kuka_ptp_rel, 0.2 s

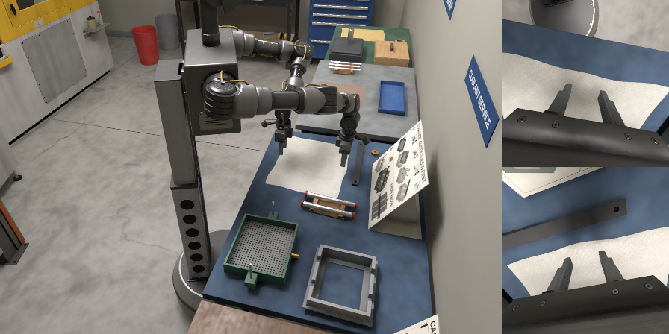R joints 80 -11 -123 44 -60 14 -3, 592 -22 910, 0 0 -100, -42 -91 0, 50. L joints 78 9 -120 118 -66 -25 -8, 334 101 910, 1 0 -100, 42 91 0, 50. Torso joints 893. Base. Camera 80 -1341 1954, 6 78 -62, 100 -9 -3

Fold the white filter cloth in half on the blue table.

R: PTP_REL {A1 -3.48, A2 -2.58, A3 -3.06, A4 -7.16, A5 1.84, A6 2.43, A7 -2.22}
L: PTP_REL {A1 -2.93, A2 0.16, A3 -1.00, A4 -3.57, A5 1.82, A6 -1.75, A7 -3.63}
